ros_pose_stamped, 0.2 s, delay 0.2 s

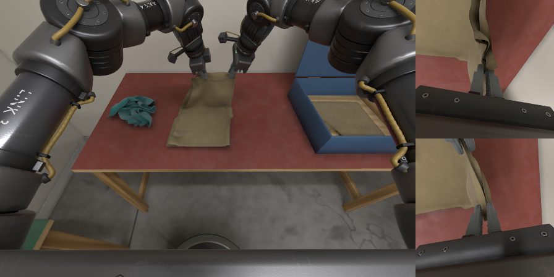R 746 -98 218, 34 24 -91, 94 0 35, 10. L 740 12 215, 34 -23 -91, 94 1 35, 7. Base. Head 0 52. Camera 125 0 577, 62 0 -79, 0 -100 0
right_pose: {position: {x: 0.7464, y: -0.0984, z: 0.2184}, orientation: {x: 0.676, y: 0.706, z: 0.209, w: 0.041}}
right_gripper: {position: 0.0100}
left_pose: {position: {x: 0.7404, y: 0.0121, z: 0.2147}, orientation: {x: 0.702, y: 0.680, z: 0.041, w: 0.206}}
left_gripper: {position: 0.0069}
base: {forward: 0.0000, left: 0.0000, turn_left: 0.000}
head: {pan: -0.002, tilt: 0.907}

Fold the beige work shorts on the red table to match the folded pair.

right_pose: {position: {x: 0.7497, y: -0.0984, z: 0.2182}, orientation: {x: 0.676, y: 0.705, z: 0.208, w: 0.041}}
right_gripper: {position: 0.0051}
left_pose: {position: {x: 0.7429, y: 0.0117, z: 0.2145}, orientation: {x: 0.702, y: 0.680, z: 0.042, w: 0.207}}
left_gripper: {position: 0.0041}
base: {forward: -0.0019, left: 0.0000, turn_left: 0.000}
